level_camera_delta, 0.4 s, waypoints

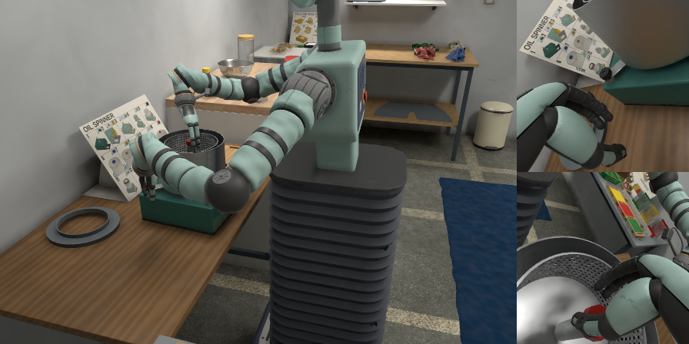R -205 509 1280, 2 100 4, 22 4 -97, 36, tips 22 16 104, 20 64 105, 6 65 105. L -309 589 1081, 0 100 1, 47 1 -88, 29, tips 13 -18 104, 20 -60 105, 5 -60 105. Base. Camera 1501, 0 43 90, 100 1 0

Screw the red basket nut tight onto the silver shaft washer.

R488500508500512502504t490497501i500500500m500500500 L499501501500500500499t500500500m500499500 B500500500
